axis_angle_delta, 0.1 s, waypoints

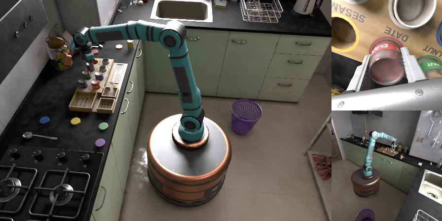R 167 689 878, 0 1 -100, -75 -66 0, 45. Base. Camera -1121 21 1953, 68 9 -73, 15 -99 2

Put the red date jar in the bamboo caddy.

position: 0.0 0.0 -0.6; rotation: -0.62 -0.78 0.11 0.8; gripper: 6.2
base: 0.0 0.0 -0.1
